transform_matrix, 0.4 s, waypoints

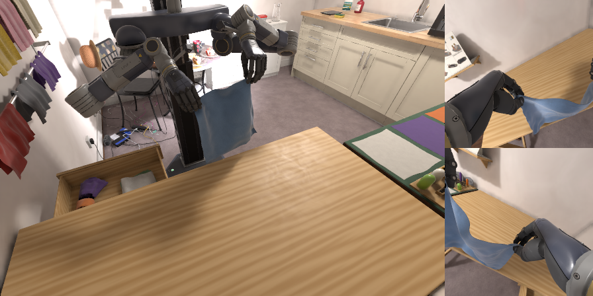R 433 -73 1059, 23 28 -93, 97 4 25, 0, tips 16 43 123, 21 57 125, 4 56 125, -12 52 122, -28 53 109. L 445 132 1118, 22 -21 -95, -97 0 -23, 0, tips 15 -43 122, 20 -56 124, 4 -58 124, -13 -54 122, -28 -56 109. Base. Camera 1077 -262 1449, -68 30 -67, 43 90 -3
right matrix: -0.104 0.968 0.228 0.433 0.959 0.037 0.281 -0.073 0.263 0.248 -0.932 1.059; gripper: 0.000; thumb: 0.016 0.043 0.123; index: 0.021 0.057 0.125; middle: 0.004 0.056 0.125; ring: -0.012 0.052 0.122; little: -0.028 0.053 0.109
left matrix: -0.045 -0.974 0.221 0.445 -0.977 -0.002 -0.211 0.132 0.206 -0.225 -0.952 1.118; gripper: 0.000; thumb: 0.015 -0.043 0.122; index: 0.020 -0.056 0.124; middle: 0.004 -0.058 0.124; ring: -0.013 -0.054 0.122; little: -0.028 -0.056 0.109
base: 0.000 0.000 0.000

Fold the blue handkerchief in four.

right matrix: -0.114 0.964 0.240 0.418 0.985 0.079 0.151 -0.084 0.127 0.254 -0.959 1.082; thumb: 0.016 0.049 0.121; index: 0.021 0.052 0.124; middle: 0.004 0.055 0.124
left matrix: -0.116 -0.964 0.241 0.423 -0.987 0.084 -0.140 0.138 0.115 -0.254 -0.960 1.094; thumb: 0.016 -0.046 0.121; index: 0.020 -0.053 0.123; little: -0.027 -0.056 0.109
